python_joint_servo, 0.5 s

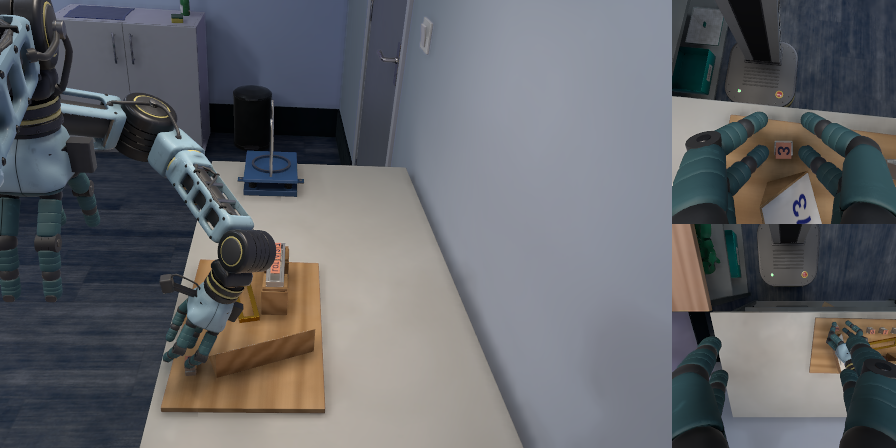R joints 116 26 -78 120 123 -98 8, 283 -33 402, 0 0 -100, 0 100 0, 112, tips 19 -66 131, 19 66 131, -19 66 131, -19 -66 131. L joints 69 41 -96 92 98 -88 -35, 358 168 66, -50 -4 -87, -9 100 0, 29, tips 19 23 131, 19 -23 131, -19 -23 131, -19 23 131. Torso joints 758. Camera 508 -535 746, 11 85 -52, 99 -8 8
right.servo_j([2.032, 0.459, -1.358, 2.086, 2.141, -1.708, 0.141])
right.gripper.move(0.112)
right.move_thumb(0.019, -0.066, 0.131)
right.move_index(0.019, 0.066, 0.131)
right.move_middle(-0.019, 0.066, 0.131)
right.move_ring(-0.019, -0.066, 0.131)
left.servo_j([1.208, 0.717, -1.677, 1.611, 1.715, -1.530, -0.609])
left.gripper.move(0.029)
left.move_thumb(0.019, 0.023, 0.131)
left.move_index(0.019, -0.023, 0.131)
left.move_middle(-0.019, -0.023, 0.131)
left.move_ring(-0.019, 0.023, 0.131)
torso.move(0.758)

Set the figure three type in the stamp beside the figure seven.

left.servo_j([1.175, 0.697, -1.686, 1.573, 1.693, -1.502, -0.628])
left.gripper.move(0.018)
left.move_thumb(0.019, 0.018, 0.131)
left.move_index(0.019, -0.017, 0.131)
left.move_middle(-0.019, -0.018, 0.131)
left.move_ring(-0.019, 0.019, 0.131)
